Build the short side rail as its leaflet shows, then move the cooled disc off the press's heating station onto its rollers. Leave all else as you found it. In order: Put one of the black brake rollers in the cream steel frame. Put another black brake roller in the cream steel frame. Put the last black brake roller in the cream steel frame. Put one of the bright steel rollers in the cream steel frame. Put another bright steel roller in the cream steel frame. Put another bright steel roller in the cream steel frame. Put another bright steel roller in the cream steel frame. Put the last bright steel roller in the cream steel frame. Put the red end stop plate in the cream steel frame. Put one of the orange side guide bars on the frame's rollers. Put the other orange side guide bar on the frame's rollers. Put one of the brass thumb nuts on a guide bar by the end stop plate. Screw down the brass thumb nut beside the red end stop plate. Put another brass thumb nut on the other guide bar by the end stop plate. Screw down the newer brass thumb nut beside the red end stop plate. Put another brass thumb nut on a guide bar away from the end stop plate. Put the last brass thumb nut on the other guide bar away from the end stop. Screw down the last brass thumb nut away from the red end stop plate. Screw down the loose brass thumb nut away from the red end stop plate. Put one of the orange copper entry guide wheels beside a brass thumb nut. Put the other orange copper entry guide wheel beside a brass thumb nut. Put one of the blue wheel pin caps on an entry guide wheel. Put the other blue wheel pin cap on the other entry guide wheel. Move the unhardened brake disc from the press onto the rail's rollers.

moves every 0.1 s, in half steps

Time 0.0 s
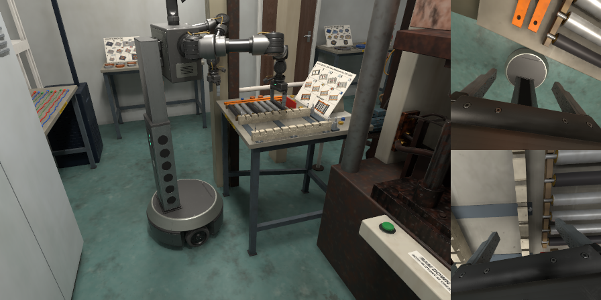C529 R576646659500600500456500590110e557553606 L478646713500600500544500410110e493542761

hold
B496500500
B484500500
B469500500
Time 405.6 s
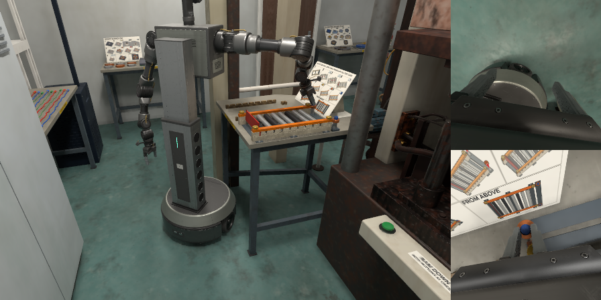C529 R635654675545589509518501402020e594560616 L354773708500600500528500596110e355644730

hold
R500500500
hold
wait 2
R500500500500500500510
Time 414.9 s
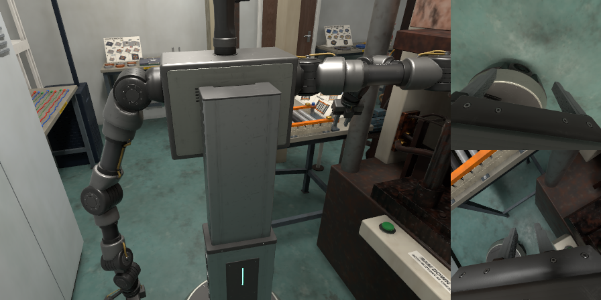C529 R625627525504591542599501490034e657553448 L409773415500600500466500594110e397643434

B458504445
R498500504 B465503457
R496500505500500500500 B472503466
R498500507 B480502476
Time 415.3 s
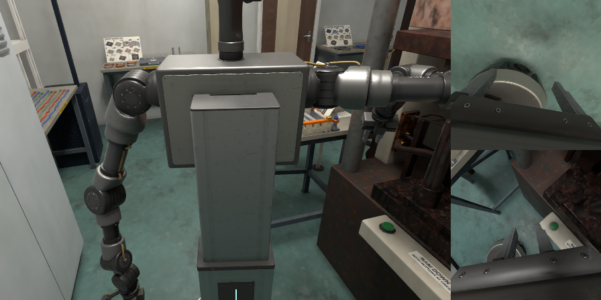C529 R639626489510591541597501475034e659553408 L408773414500600500481500598110e399643434

L500500500 B489502488
R499502508 B498502495
B508502488
B520501472
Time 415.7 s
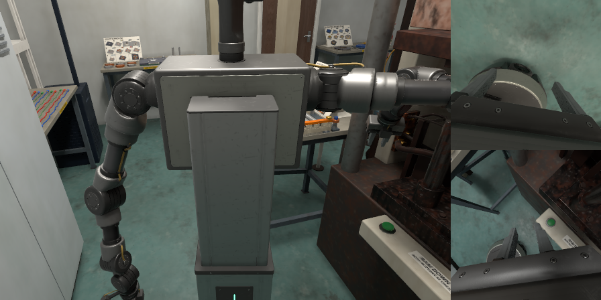C529 R640626485511591541596501473034e659553404 L408773414500600500483500598110e400643434

R501500502 B532500452
B542499437
R501502501 L500500503 B549498428
L500500503 B553497423
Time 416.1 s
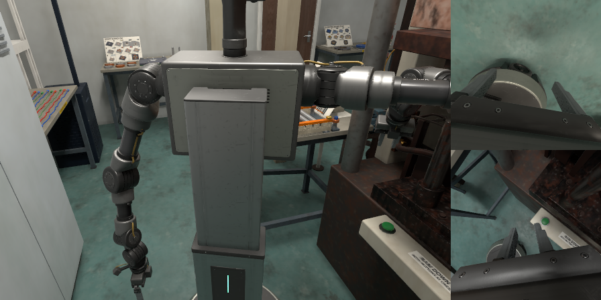C529 R650626481517591539591501459034e656553398 L410773446500600500497500600110e405644467

R503502500 B555496421
B553496425
B548497433
B541497443
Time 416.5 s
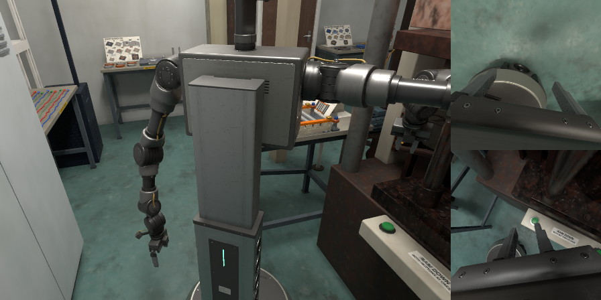C529 R662627473524591534581501441034e650553389 L420773488500600500518500598110e419644509

R498498499 B531498455
B519498472
R496498498 L498500495
R496498498
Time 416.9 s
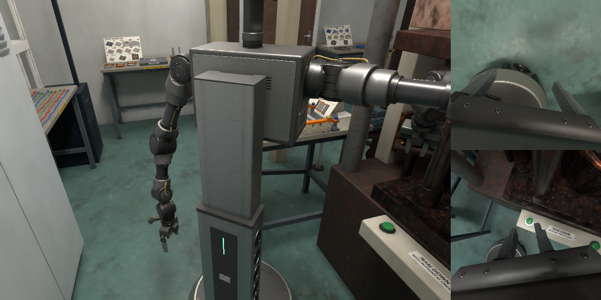C529 R667627468527591532575501434034e647552385 L427773505500600499527501596110e428644526

hold
R500500500
hold
hold
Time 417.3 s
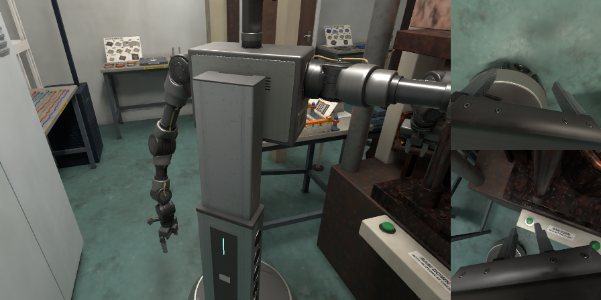C529 R666627468527591532575501434034e648552386 L426773504500600500527500596110e428644525

hold
hold
hold
hold
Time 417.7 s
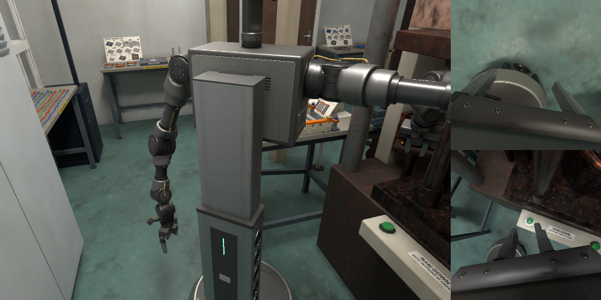C529 R666626468527591532575501434034e648552386 L426773503500600500527500596110e427644525

B500500500
R500506500 L500506500e500506500
R500520500e500520500 L500520500e500520500
R500536500e500536500 L500536500e501536498
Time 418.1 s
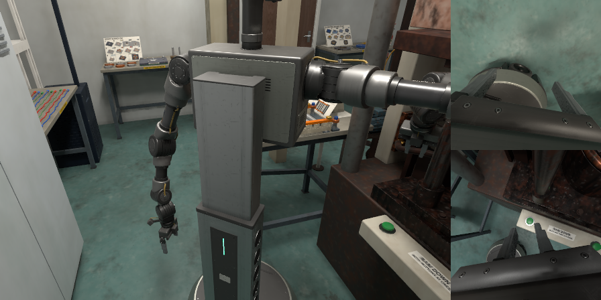C529 R666628468527591532575501434034e648554386 L426775503500600500527500596110e428645525

R500548500e500544500 L500550500e506548492
R500554500e500546500 L500554500e510552487
R500550500e500544500 L500550500e507548490
R500544500e500544500 L500544500e501542498
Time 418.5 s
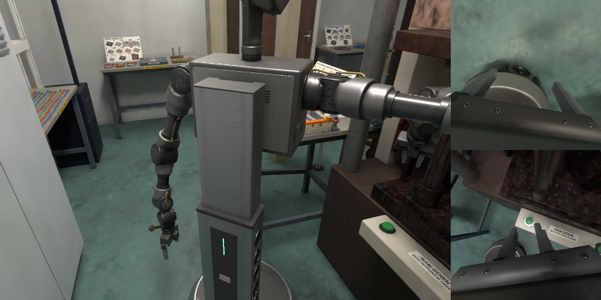C529 R666639468527591532575501434034e648563386 L426785503500600500527500596110e429655523

R500542500e500544500 L500542500e499542502
R500540500e500542500 L499540502e495542506
R500528500e498540499 L500530500e486534520
hold
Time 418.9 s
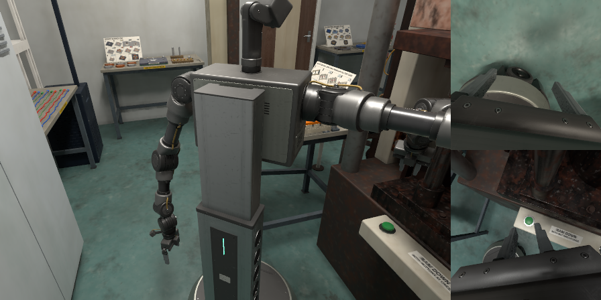C529 R666647468527591532575501434034e648572386 L426793503500600500527500596110e428664524

hold
hold
hold
R500502500
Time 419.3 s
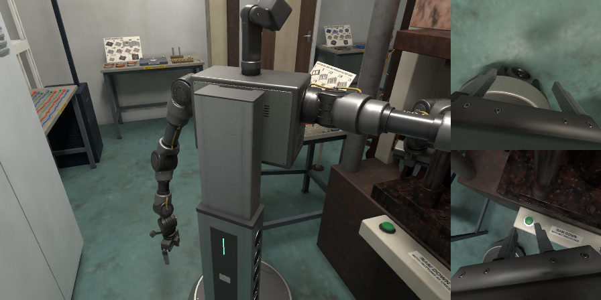C529 R666647468527591532575501434034e648573386 L426793503500600500527500596110e427664525

R500502500500500500490
R522498482502506496500
R559494455507514490500
R586490434511520485500e431514441
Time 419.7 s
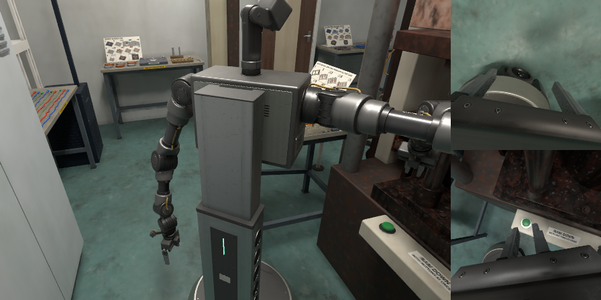C529 R672646464531589532572500431024e644573382 L426793503500600500527500596110e427664525

R594488427512522484500e429526444
R595488425510522483500
R593488429510520483500
R593488429510522483500
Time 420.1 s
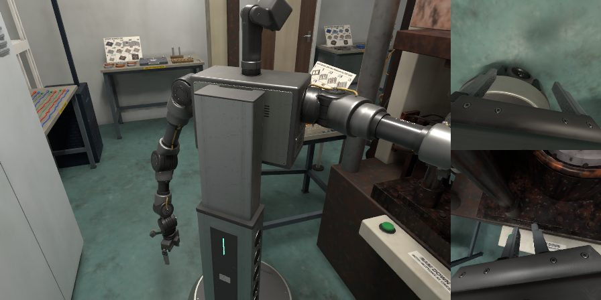C529 R691644449546582533561498421024e631578372 L426793503500600500527500596110e427664525

R591488428510522483500e465532481
R596488432511522481500e475542488
R602490438511524481500
R607492451510522483500
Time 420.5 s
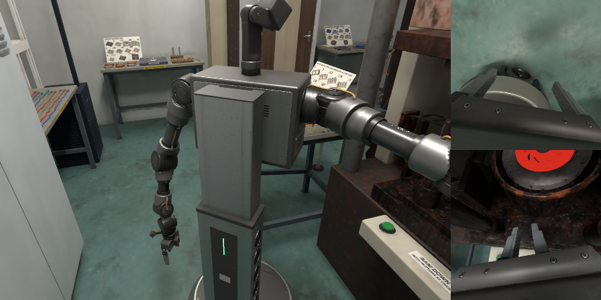C529 R711642435560573531547499412024e626584370 L426793503500600500527500596110e428664525

R608496467509520485500
R605498483508514488500e543522527
R600500498e559512539
R595504514e568504548
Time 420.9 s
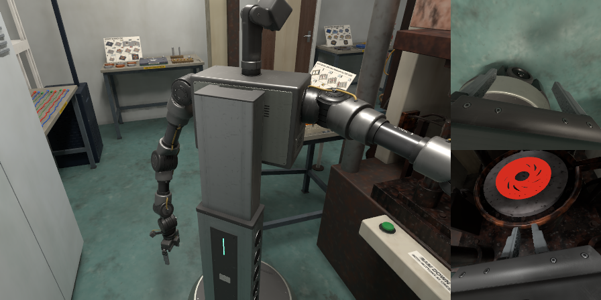C529 R733642431568567529538501408024e634588375 L426793503500600500527500596110e427664525

R593506524499500497500e570498553
R591508532e573496561
R589506537
R590506540501500498500
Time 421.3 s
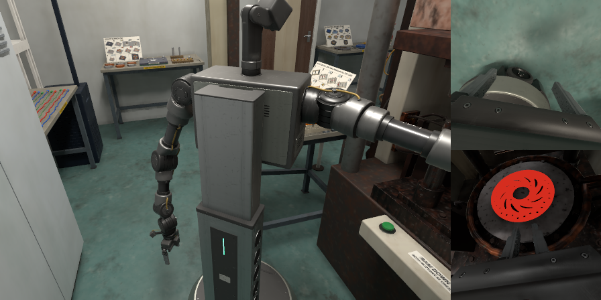C529 R751644436569567529539500408024e649587388 L426793503500600500527500596110e428664525

R588508539
R588510539
R588510539
R567504531
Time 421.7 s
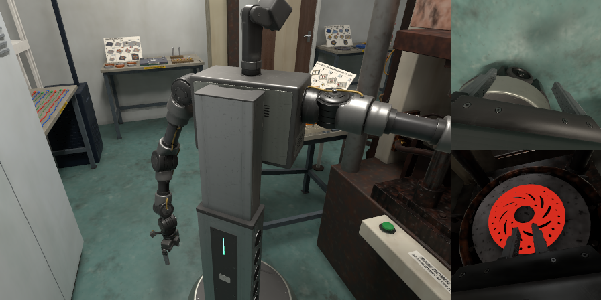C529 R770646443569566529539500408024e663583406 L426793503500600500527500596110e428664525

R531500519
R506498505
hold
R500498500501500498500
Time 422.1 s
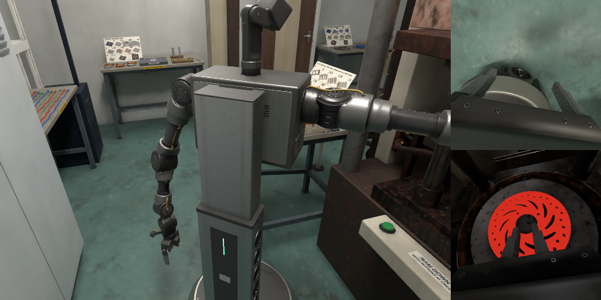C529 R774646445569566529538500408024e666582412 L426793503500600500527500596110e428664525

hold
hold
hold
hold
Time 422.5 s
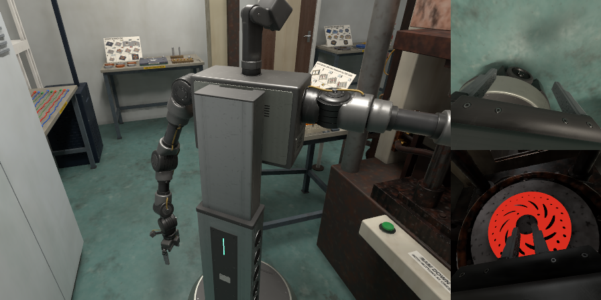C529 R774646446570566529539500408024e666582412 L426793503500600500527500596110e428664525

R497498501
hold
hold
R497498501
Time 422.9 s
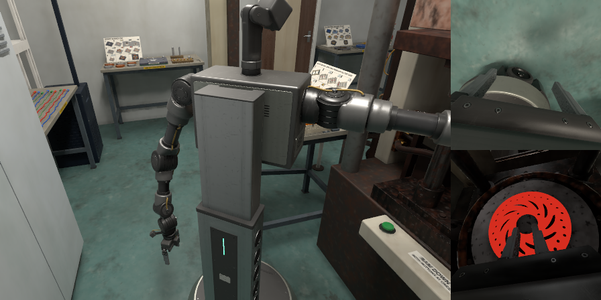C529 R774646446570566529539500408024e666582411 L426793503500600500527500596110e428664525

R490498502
R484498501500502500500
R488498501
hold
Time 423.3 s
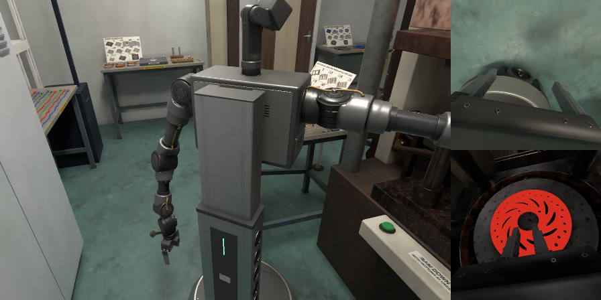C529 R771645446570566528538500407024e665582409 L426793503500600500527500596110e428664525

hold
hold
hold
R498500499500498500500
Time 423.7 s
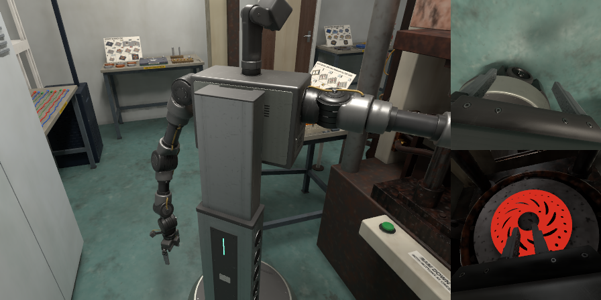C529 R771646446570566529538500407024e665582409 L426793503500600500527500596110e428664525

hold
R498500499
hold
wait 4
R502500501
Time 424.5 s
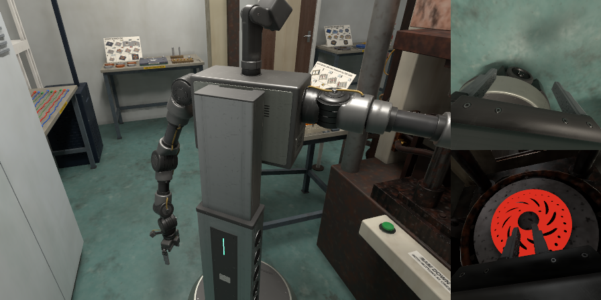C529 R771646446570566529539500408024e665582408 L426793503500600500527500596110e428664525

R503500499500502500500
hold
R500498500
hold
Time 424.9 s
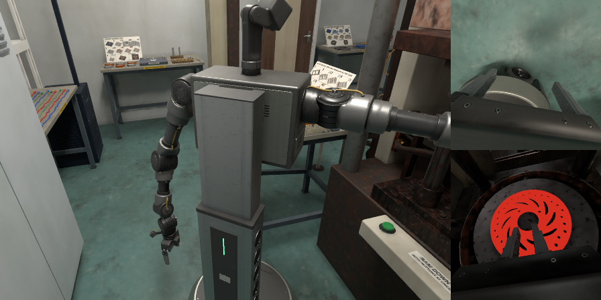C529 R772645446570566529538500407024e665582409 L426793503500600500527500596110e428664525

hold
hold
hold
R498500499500498500500
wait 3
R499500502
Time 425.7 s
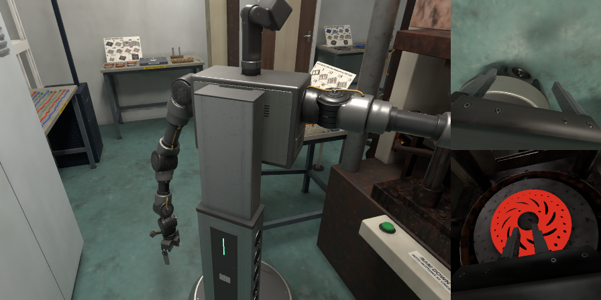C529 R771645446570566529539500408024e665582409 L426793503500600500527500596110e428664525

hold
R499500502
hold
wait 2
R500500500498502499500
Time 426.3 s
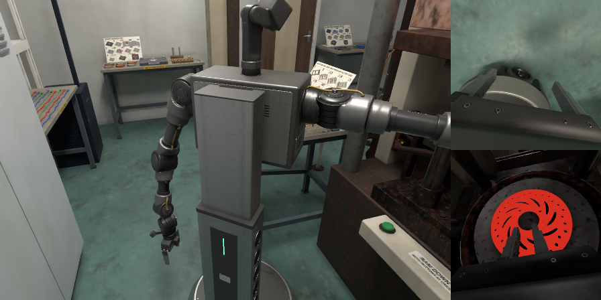C529 R771646446570566529538500408024e665582409 L426793503500600500527500596110e428664525

hold
hold
hold
R511498496502500501500
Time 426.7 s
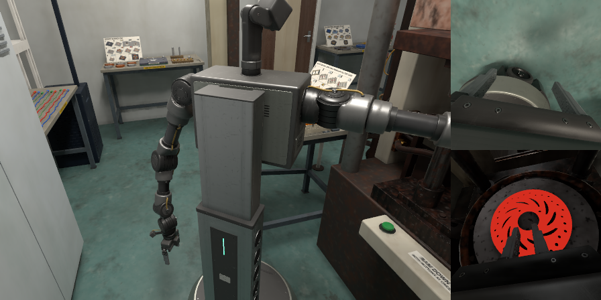C529 R771646446570566528538499407024e665582409 L426793503500600500527500596110e428664525

R519498493502498501500
hold
R504500500
hold
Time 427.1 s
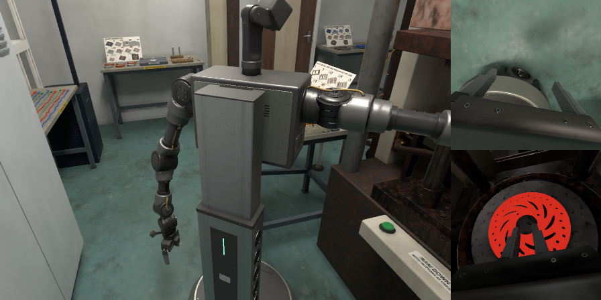C529 R774646446569566529539500408024e666582412 L426793503500600500527500596110e428664525

hold
R514506504
R526512510
R534516516
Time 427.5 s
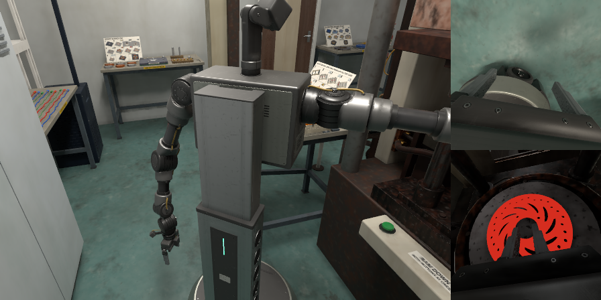C529 R777647447569566529539500408024e668581416 L426793503500600500527500596110e428664525

R531516514500502500500
R518512508
R507508503
R503506499
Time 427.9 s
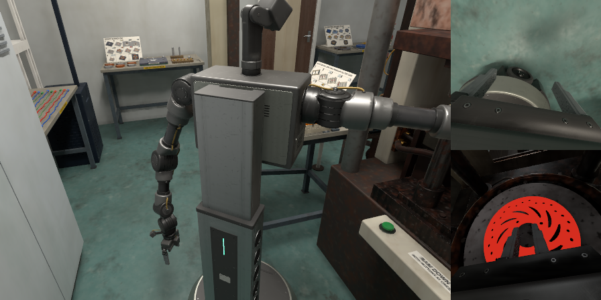C529 R781650449570566529538500407024e672582425 L426793503500600500527500596110e428664525

R503508499
R502508501
R501506503
hold
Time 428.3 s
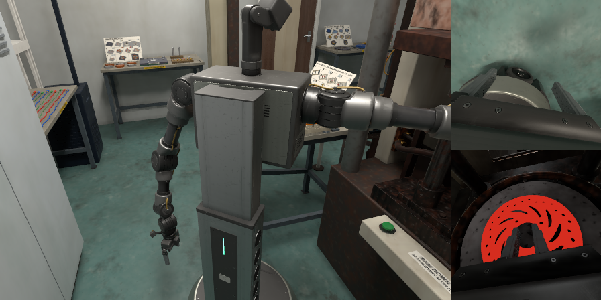C529 R781651449570566529538500407024e672583426 L426793503500600500527500596110e428664525

R500500500500500500510
hold
R500500500499500502521
hold
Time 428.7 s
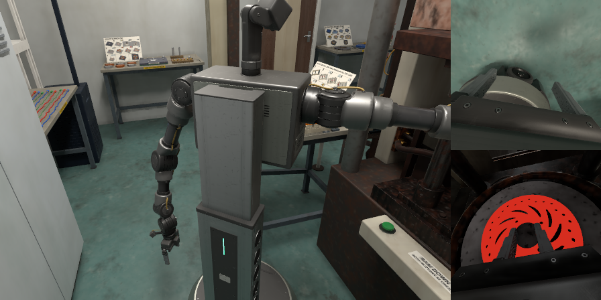C529 R781651449569566528538500407033e672583427 L426793503500600500527500596110e428664525

R501500498499500502500
hold
hold
hold
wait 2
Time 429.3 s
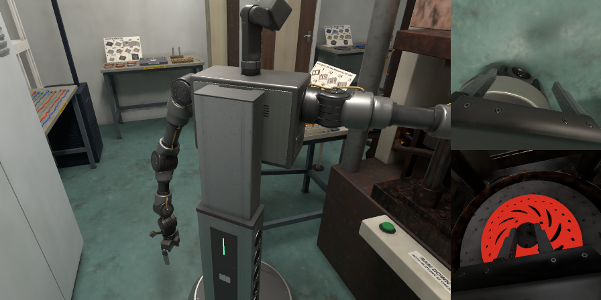C529 R781651449569567527538499407033e672583428 L426793503500600500527500596110e428664525

hold
R500490500
R496480498
R476474491
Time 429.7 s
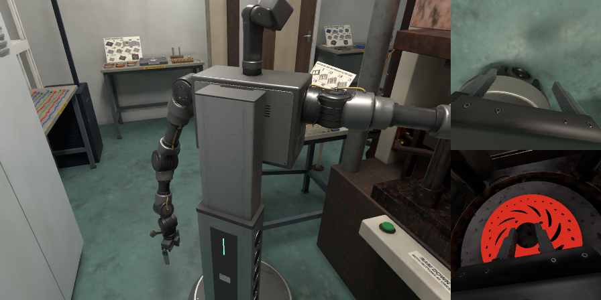C529 R781650448568568527538500407036e672583427 L426793503500600500527500596110e428664525

R451476482
R431482477
R426488474
R426492474e445510406
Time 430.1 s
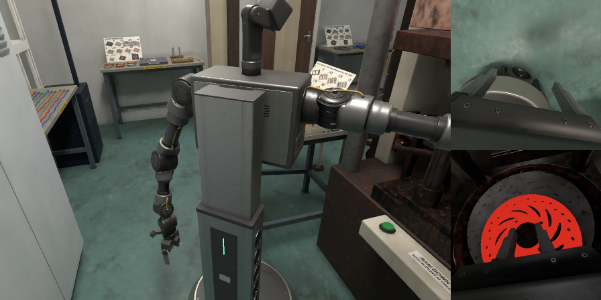C529 R768649442569567527537500407036e664583407 L426793503500600500527500596110e427664525

R428492475e446506417
R427492477e445508428 Le500500500
R424490473e444512432
R426490474
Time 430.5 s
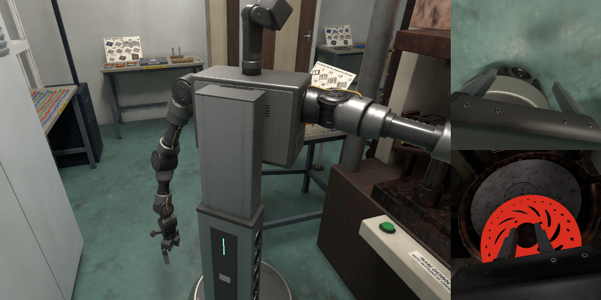C529 R753648437569567528538500407033e653585391 L426793503500600500527500596110e427664525

R430496474
R458494487
R483492499
hold
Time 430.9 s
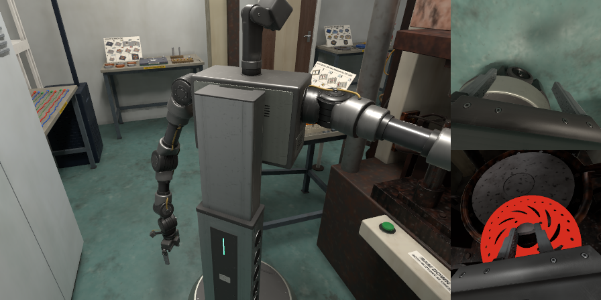C529 R746649434569567528538500407033e645585384 L426793503500600500527500596110e428664525

hold
hold
hold
R496498500
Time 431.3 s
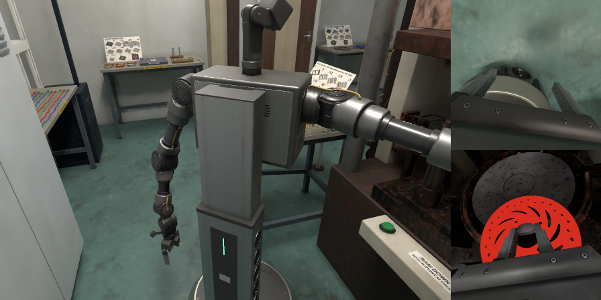C529 R746649434569567528538500407033e645585384 L426793503500600500527500596110e428664525

R497504501
R497508501
R497506501500500500490
R496504500499500502490
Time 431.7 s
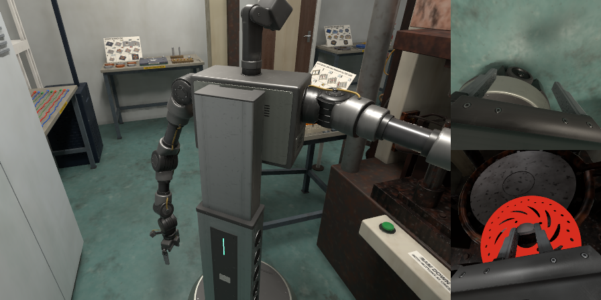C529 R746650434569567528538499407032e646586384 L426793503500600500527500596110e428664525

R496504500499500506490
R496504498495500520494
R496504498489500528500
R496504498487500533500
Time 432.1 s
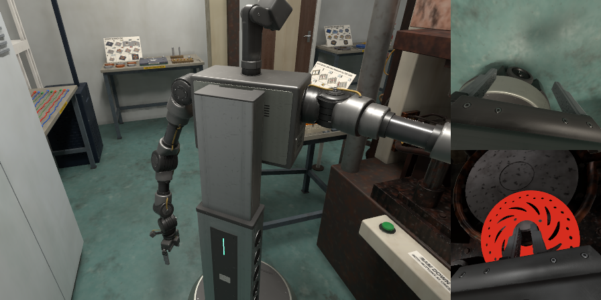C529 R745651434559577524538500407020e650583388 L426793503500600500527500596110e428664525

R495504497487500533500
R496506500491500524500
R497510501
R499508497498500504500
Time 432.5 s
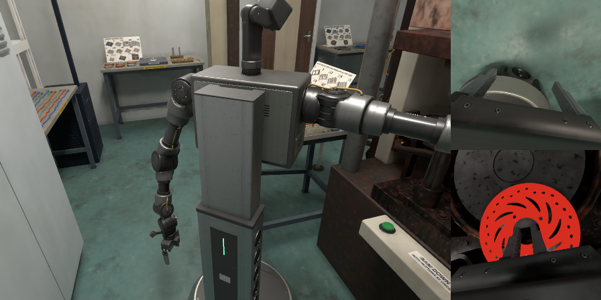C529 R745653434548585520538500408020e656580395 L426793503500600500527500596110e428664525

R499504497499500502514
R500500500499500502500
R499500502499500502525
R499500502499500502500
